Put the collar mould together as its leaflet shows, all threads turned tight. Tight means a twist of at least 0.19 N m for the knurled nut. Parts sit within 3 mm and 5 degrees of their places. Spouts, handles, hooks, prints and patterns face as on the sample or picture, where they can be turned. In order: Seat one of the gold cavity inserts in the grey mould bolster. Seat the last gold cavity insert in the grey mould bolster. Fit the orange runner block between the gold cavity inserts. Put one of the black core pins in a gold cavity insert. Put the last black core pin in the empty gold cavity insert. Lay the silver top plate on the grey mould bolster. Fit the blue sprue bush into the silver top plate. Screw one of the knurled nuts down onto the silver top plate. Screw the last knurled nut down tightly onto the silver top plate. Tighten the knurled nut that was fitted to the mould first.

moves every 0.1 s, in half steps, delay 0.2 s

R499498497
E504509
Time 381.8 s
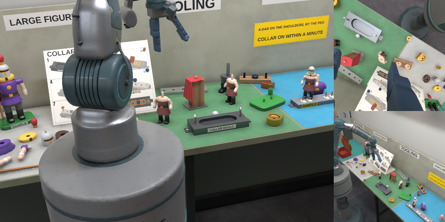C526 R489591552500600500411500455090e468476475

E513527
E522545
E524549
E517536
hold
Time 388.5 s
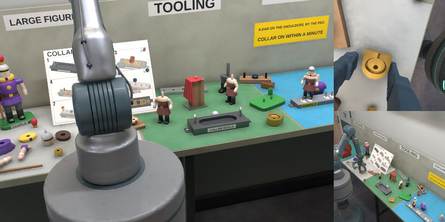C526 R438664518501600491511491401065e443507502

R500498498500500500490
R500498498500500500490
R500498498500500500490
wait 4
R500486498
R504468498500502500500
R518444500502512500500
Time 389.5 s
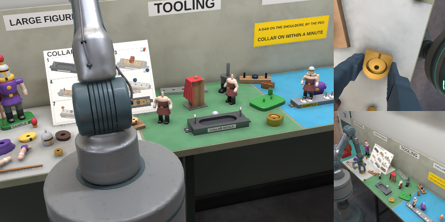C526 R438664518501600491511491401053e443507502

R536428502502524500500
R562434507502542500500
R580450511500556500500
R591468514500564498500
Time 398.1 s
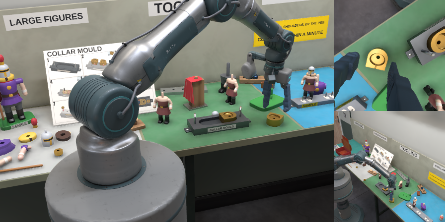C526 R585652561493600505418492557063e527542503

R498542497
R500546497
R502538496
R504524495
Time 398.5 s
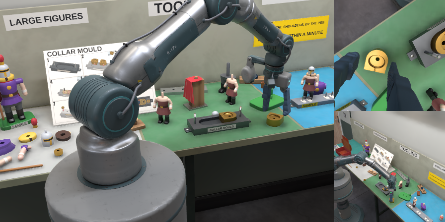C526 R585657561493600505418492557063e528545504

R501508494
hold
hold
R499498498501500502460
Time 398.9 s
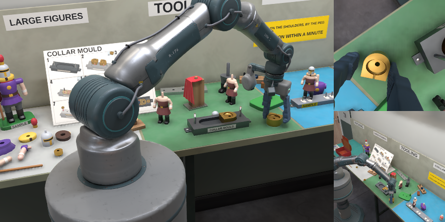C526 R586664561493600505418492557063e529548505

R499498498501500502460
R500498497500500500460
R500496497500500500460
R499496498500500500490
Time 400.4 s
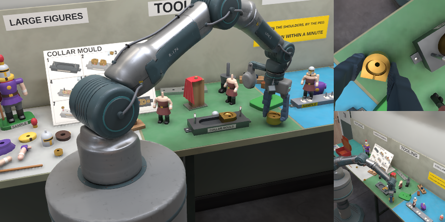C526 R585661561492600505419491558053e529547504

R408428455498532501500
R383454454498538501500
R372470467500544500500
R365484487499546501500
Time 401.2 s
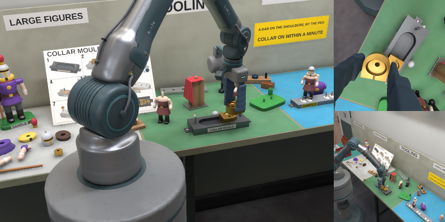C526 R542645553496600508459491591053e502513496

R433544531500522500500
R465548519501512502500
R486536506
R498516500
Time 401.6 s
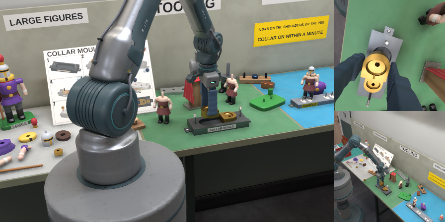C526 R527652560498600508475491596053e496514501

hold
hold
R500494498498500500500
hold
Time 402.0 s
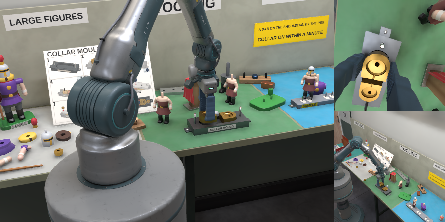C526 R527656560497600509476490597053e497517504

hold
R499494496
R499496496
R501500496
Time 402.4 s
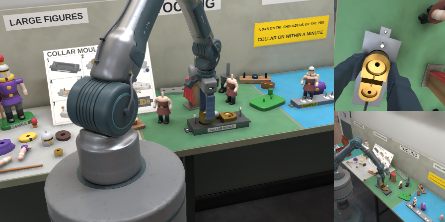C526 R527656560497600509476491597053e497517505

R500504498
R500504498
R500504498
R500504498
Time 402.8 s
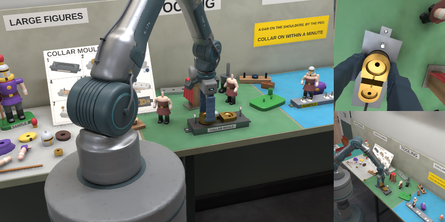C526 R527657560497600509476491597053e498517505

R499506496
R499504498
R499504498
R500504498
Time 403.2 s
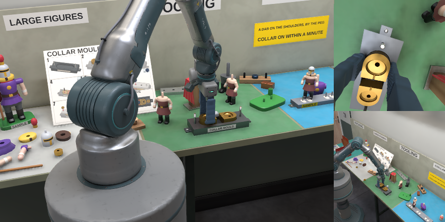C526 R527659560497600509476491597053e498519506

R499502496
hold
hold
R499496498
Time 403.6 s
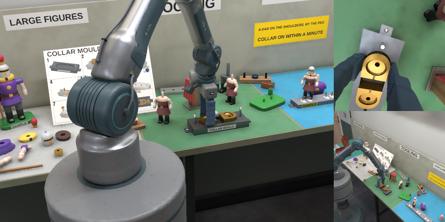C526 R527661560497600509476491597053e499520507

hold
R499500498500500500510
hold
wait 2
R500498498
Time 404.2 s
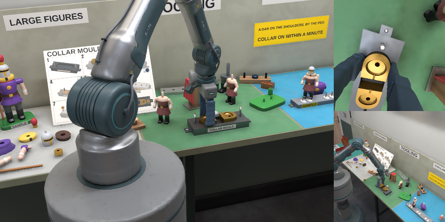C526 R527661560498600509476491597058e499520507

hold
hold
hold
R498484500
R498468501
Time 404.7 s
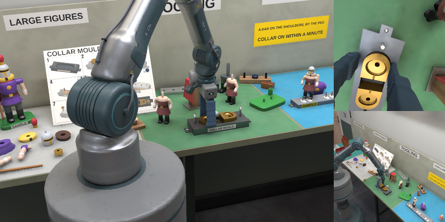C526 R527661560497600508476491597063e499520507

R493440504
R484416506500496500500
R465396518500490500500
R445392531500484500500
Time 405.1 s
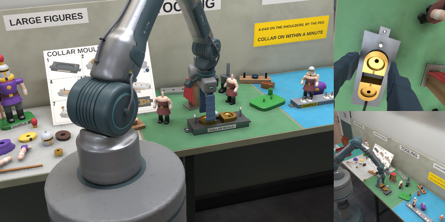C526 R526653561497600509476491597063e497517505

R425400546500478500500
R411412552500474500500
R403422557500472500500
R401428557500474500500
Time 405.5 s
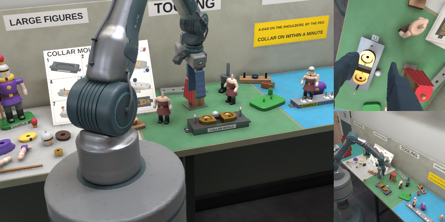C526 R512631570497600508462491592063e484506498

R410438551499476502500
R423448543501478503500
R445462531501484503500
R465474518502490501500
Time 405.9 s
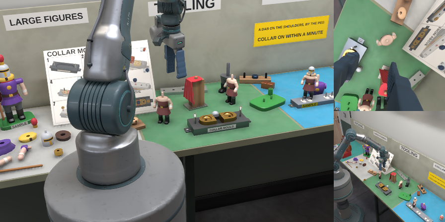C526 R496620580496600507448492585063e476504498

R482486505
hold
hold
hold
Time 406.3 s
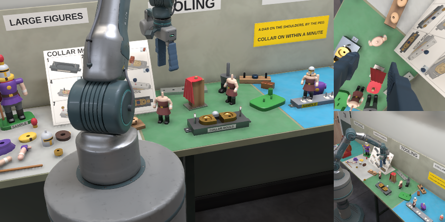C526 R490616583495600507443491582063e473504499

B500498500
B499494500
B497486500
R501498498 B495478500
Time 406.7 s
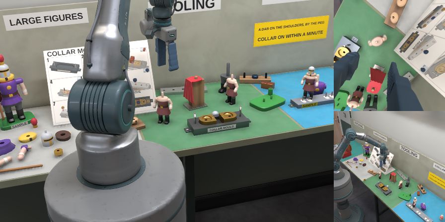C526 R490616583495600507443491582063e473504499

B493470500
B491463500
B490456500
B489450500
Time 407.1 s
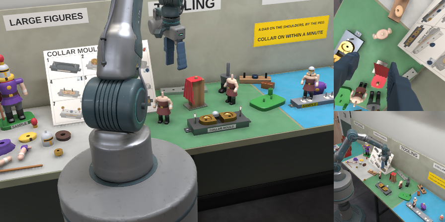C526 R499616586495600507443491582063e481504501

B488444500
B486439500
B485435500
B485431500
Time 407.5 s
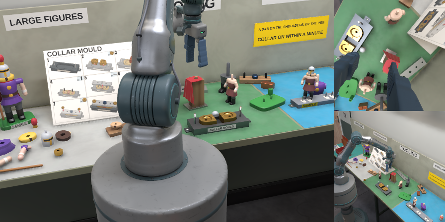C526 R520616591495600507443491582063e500504506

B484428500
B484425500
B483424500
B483423500
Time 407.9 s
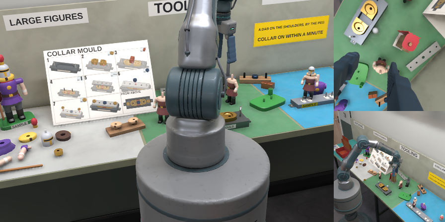C526 R548616598495600507443491582063e527504512

B483424500
B483425500
B483427500
B484429500
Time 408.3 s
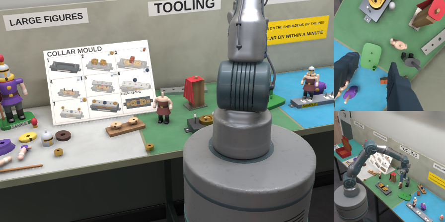C526 R578616606495600507443491582063e557504520

B485432500
B486437500
B487442500
B489448500
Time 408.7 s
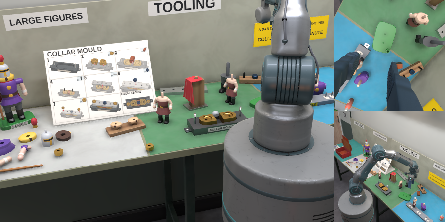C526 R606616613495600507443491582063e586504527

B490454500
B491460500
B493467500
B494475500
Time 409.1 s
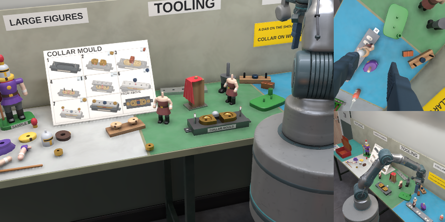C526 R626616618495600507443491582063e607504533

B496483500
B498490500
hold
hold
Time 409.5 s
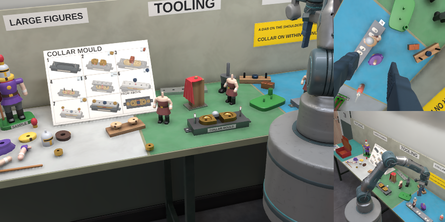C526 R635616620495600507443491582063e618504535

hold
hold
hold
hold
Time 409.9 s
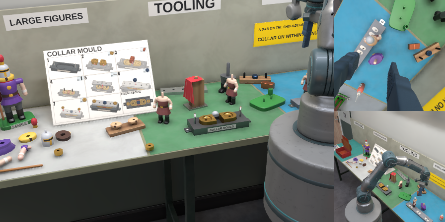C526 R636616620495600507443491582063e619504536

hold
R494502508500498500500
R488510521500496500500
R476524542500490500500
R462536557500486500500
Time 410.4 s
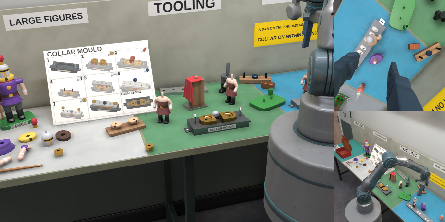C526 R636616621495600507443491582063e619505536

R443550570500482500500
R429560571500478500500
R415570561503476500500
R407574548503476500500
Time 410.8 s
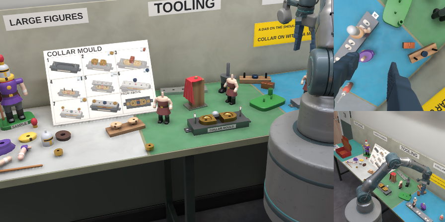C526 R629623632494600506436492576063e617512547

R401576529503476500500
R399576515501478501500
R409568501501482502500
R424558494501486502500
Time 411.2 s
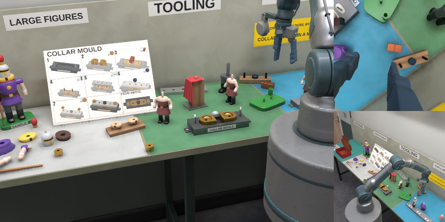C526 R611638643494600505424492565063e610524559

R446540491503490500500
R464526491503494500500
R484510494
R495502496
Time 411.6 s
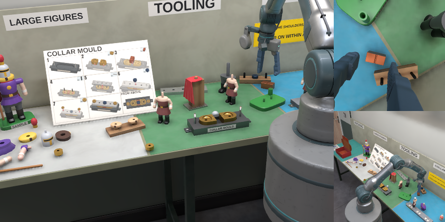C526 R595651643493600505417491556063e602530563

hold
hold
R506504498
R513514498
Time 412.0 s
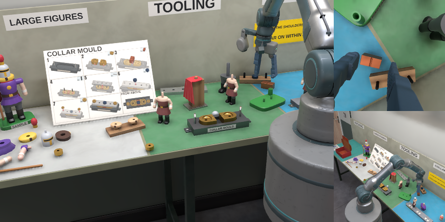C526 R594653643493600505417491555063e601530563

R522526500498500501500
R524532501
R519536499
R509534499
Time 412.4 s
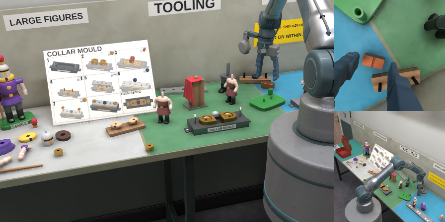C526 R597657643492600504417491555063e603534566

R502526496
R504516495
hold
hold
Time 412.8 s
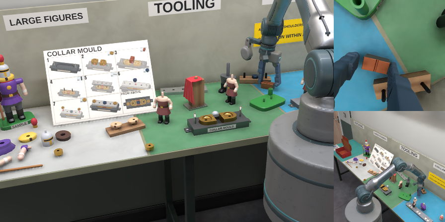C526 R599663643492600504417491555063e604537568

hold
R499498498500500500460
R499498498500500500460
R498496497500500500460
R499496496502500499460
R499496496502500499490
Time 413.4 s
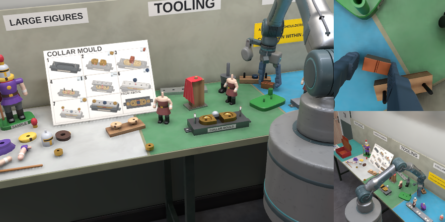C526 R599664643492600504417491555060e604537568

R501496497500500500490
R499496498500500500490
hold
hold
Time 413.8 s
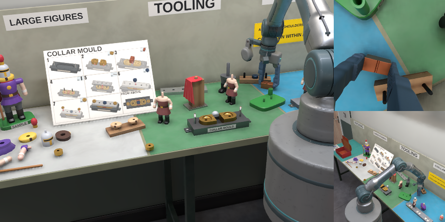C526 R599664643492600505417491555052e604537568

hold
hold
R501484497
R499468496
R499440481500504500500
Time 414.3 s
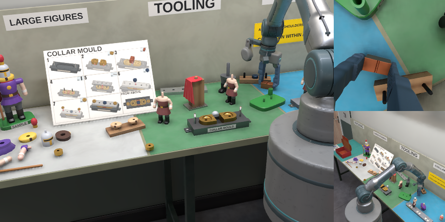C526 R599664643492600505417491555052e604537568

R497422463499506498500
R494418431499510498500
R490430402499516498500
R481452378498520501500
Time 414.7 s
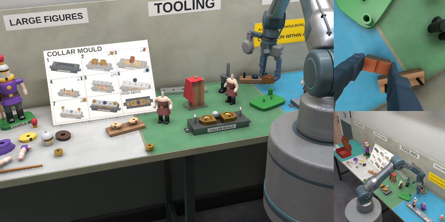C526 R599653638493600505419491558052e604529563

R472468372497522500500
R463482372497524500500
R454486375497526500500
R442488377497526500500
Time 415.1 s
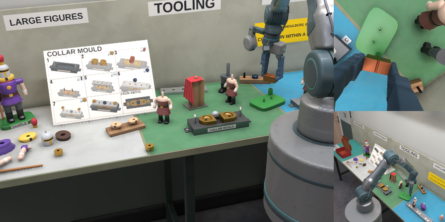C526 R595644615493600506428491568052e602512548

R433488384497526500500
R421488392497526500500
R412488398497526500500
R401488407499526502500
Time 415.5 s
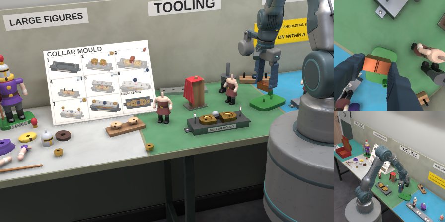C526 R583643592495600507441491581052e597502534

R395488416499524502500
R387488427499524502500
R382490436497524501500
R380500445497522501500
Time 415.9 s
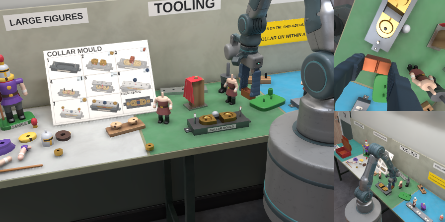C526 R563641574496600508457491590052e588497523

R383512453499520502500
R403532467499516502500
R431546480499512502500
R463548491
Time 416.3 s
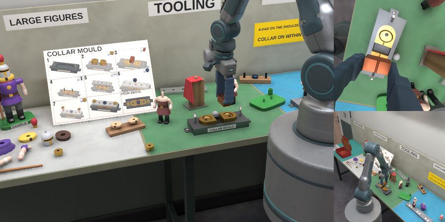C526 R540642564497600509471491595052e576498518

R485536496
R499516498
R501504498
hold
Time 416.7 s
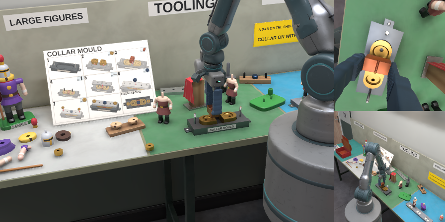C526 R533651562497600508475491596052e567504522

hold
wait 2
R506496502
hold
hold
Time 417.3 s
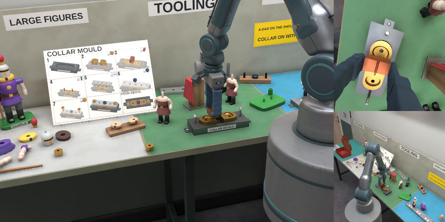C526 R533652562497600508474491596052e566504522

hold
R510498501498502499500
R520500503
R526500505499502502500
R524500504500502502500
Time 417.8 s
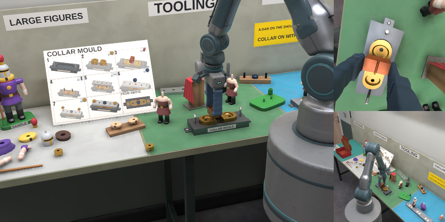C526 R534652562497600508475491596052e566504523

R516498502
hold
hold
hold
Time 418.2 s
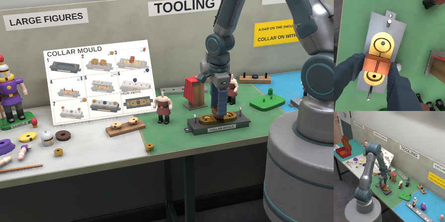C526 R538653563496600508476492597052e568504524

R500498500
R500502500
R502504499
R502506499
R502506499
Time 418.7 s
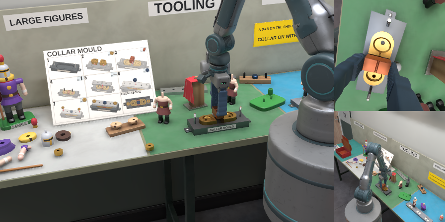C526 R538653563496600508476492597052e568505525

R500508498
R500508498
R502506499
R502508499500500500509
